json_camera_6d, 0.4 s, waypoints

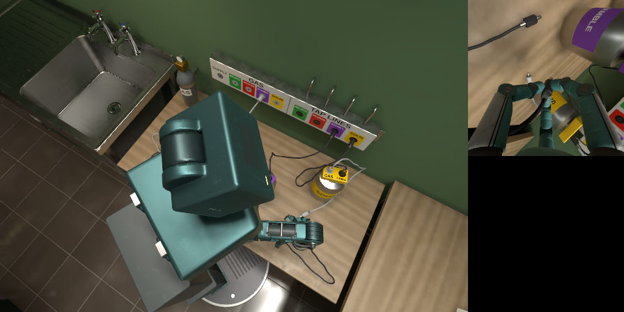R 249 267 1128, 2 -22 98, 12 -97 -22, 12, tips 0 -12 149, 15 9 151, -12 7 150. Base. Camera 1293, -2 -41 -91
{"arm": {"position": [0.249, 0.267, 1.128], "rotation": [-0.992, -0.124, -0.006, 0.122, -0.968, -0.220], "gripper": 0.012, "thumb": [0.000, -0.012, 0.149], "index": [0.015, 0.009, 0.151], "middle": [-0.012, 0.007, 0.150]}, "base": [0.000, 0.000, 0.000]}

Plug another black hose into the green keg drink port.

{"arm": {"position": [0.265, 0.265, 1.128], "rotation": [-0.993, -0.114, -0.007, 0.113, -0.969, -0.220], "gripper": 0.043, "thumb": [-0.001, 0.022, 0.120], "index": [-0.027, -0.015, 0.108], "middle": [0.030, -0.020, 0.099]}, "base": [-0.014, 0.000, 0.025]}
